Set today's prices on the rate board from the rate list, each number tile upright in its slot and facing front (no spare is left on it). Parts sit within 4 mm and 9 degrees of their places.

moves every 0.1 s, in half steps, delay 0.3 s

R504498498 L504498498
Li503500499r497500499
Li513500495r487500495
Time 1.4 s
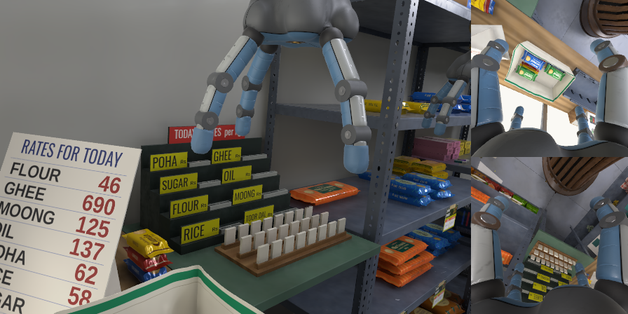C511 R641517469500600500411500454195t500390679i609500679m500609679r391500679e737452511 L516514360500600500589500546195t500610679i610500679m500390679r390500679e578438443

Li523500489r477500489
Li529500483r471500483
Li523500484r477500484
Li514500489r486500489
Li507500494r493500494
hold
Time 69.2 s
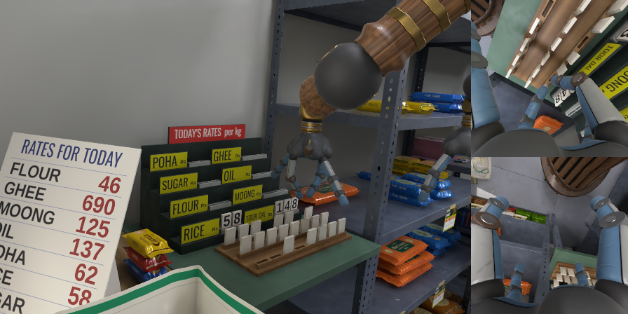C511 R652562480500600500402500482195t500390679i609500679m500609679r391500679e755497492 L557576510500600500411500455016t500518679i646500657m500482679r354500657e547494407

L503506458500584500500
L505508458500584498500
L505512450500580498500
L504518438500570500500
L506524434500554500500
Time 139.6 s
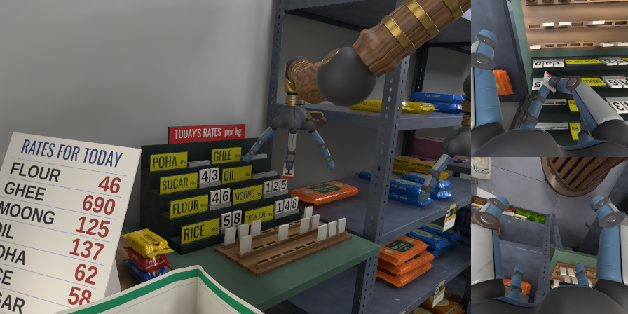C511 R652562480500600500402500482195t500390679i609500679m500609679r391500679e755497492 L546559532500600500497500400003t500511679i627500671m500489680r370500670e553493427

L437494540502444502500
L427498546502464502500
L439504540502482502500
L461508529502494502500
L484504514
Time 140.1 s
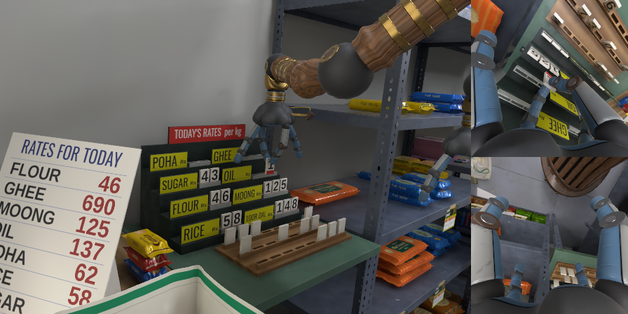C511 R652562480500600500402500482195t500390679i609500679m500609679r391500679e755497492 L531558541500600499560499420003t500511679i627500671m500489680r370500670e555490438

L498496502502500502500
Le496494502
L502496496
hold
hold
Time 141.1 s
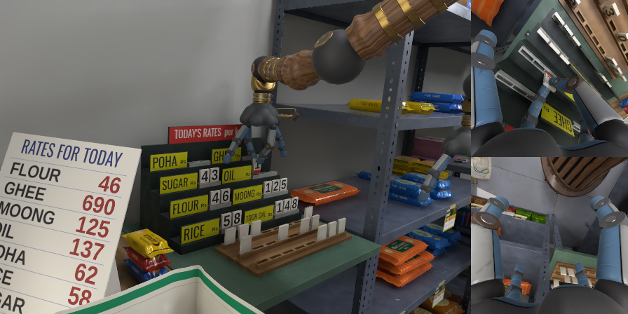C511 R652562480500600500402500482195t500390679i609500679m500609679r391500679e755497492 L524560547500600500565500424003t500511679i627500671m500489680r370500670e554483446

L504508498
L502504498
hold
hold
hold
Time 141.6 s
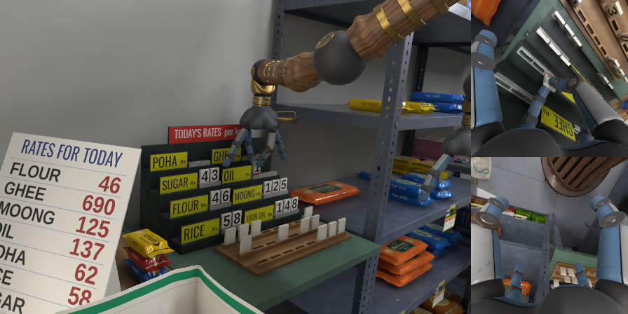C511 R652562480500600500402500482195t500390679i609500679m500609679r391500679e755497492 L524562547500600500565500424003t500511679i627500671m500489680r370500670e554484447

hold
Lt500496498m500507496
Lt500499499m500502499
Lt500501500m500499500
Lt500501500m500499500
Lt500502500m500498500
Lt500502500m500498500
Lt500504500m500496500
Lt500502500i506500496r495500496
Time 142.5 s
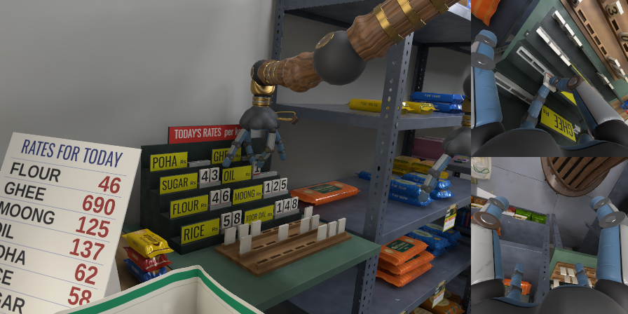C511 R652562480500600500402500482195t500390679i609500679m500609679r391500679e755497492 L523562547500600500565500424006t500513680i627500671m500488680r370500670e554484447

Lt500501499i512500492m500498499r490500492
Li514500490r488500491
L504494498t500501499i512500491m500499499r489500492
L506478496t500502500i508500493m500498500r493500494
L508460488i506500496
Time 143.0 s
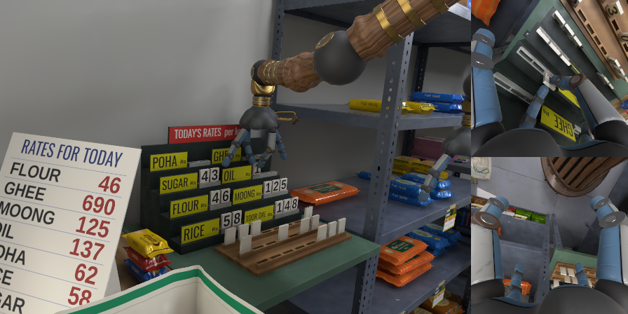C511 R652562480500600500402500482195t500390679i609500679m500609679r391500679e755497492 L523562547500600500565500424012t500516679i631500668m500484680r366500667e554484447

L525460465500504500500r498500498
L544470441500512500500r497500497
L550486435500530500500r497500497e498534440
L544498441498548498500r495500496
L535508451498566498500r497500497
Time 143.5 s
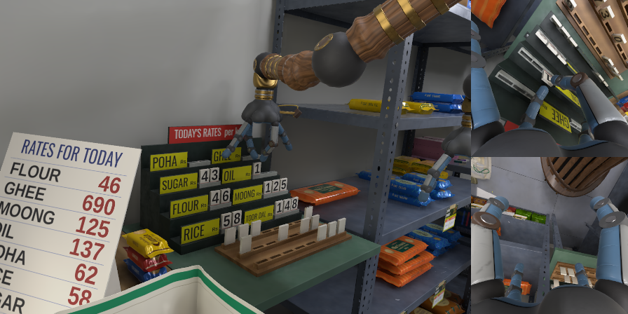C511 R652562480500600500402500482195t500390679i609500679m500609679r391500679e755497492 L526556544500600500564500423015t500518679i645500658m500483679r359500662e553486442

L531510461498578500500r497500497
L529510463498582500500r495500496e483496470
L527510463498584498500r495500496e479492469
L525510463498584498500e479492471
L527510465498586500500e481490473
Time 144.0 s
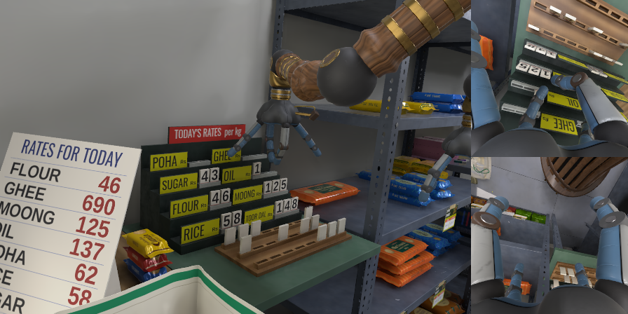C511 R652562480500600500402500482195t500390679i609500679m500609679r391500679e755497492 L536556530499600501519501402016t500518679i645500658m500482679r359500662e552494426

L525512465500586500500e481488473
L525514467500584498500r499500499e479486473
L525516467498584498500e479484477
L525516467498584500500e479480479
L527518469500586500500e479478479
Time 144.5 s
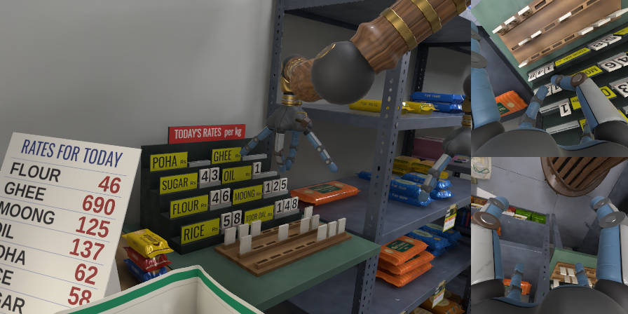C511 R652562480500600500402500482195t500390679i609500679m500609679r391500679e755497492 L543559520499600501441500420016t500518679i645500658m500482679r355500658e547492415

L523520469500586498500e476476481
L523522469500584498500
L521524471500584500500
L523526473500586500500
L521530473500582500500
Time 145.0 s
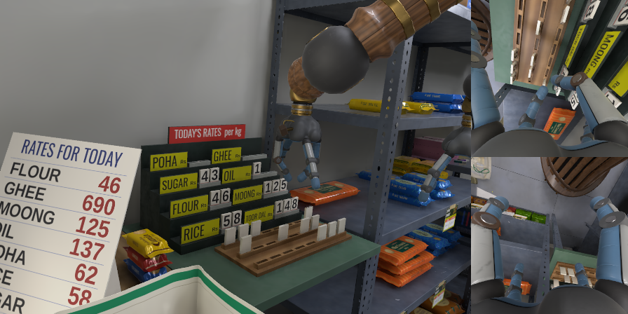C511 R652562480500600500402500482195t500390679i609500679m500609679r391500679e755496492 L550565512500600500401500489016t500518679i645500658m500482679r354500657e541487408

L523544469500572498500
L525560469500560498500
L519562476500540500500
L512552486500520500500
L506530494500508500500
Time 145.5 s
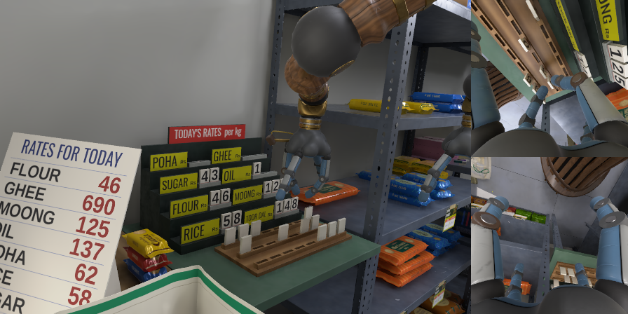C511 R652562480500600500402500482195t500390679i609500679m500609679r391500679e755496492 L555574504500600500422500562016t500518679i645500658m500482679r354500657e536481404

hold
L502498498
hold
L502500498
L502514498
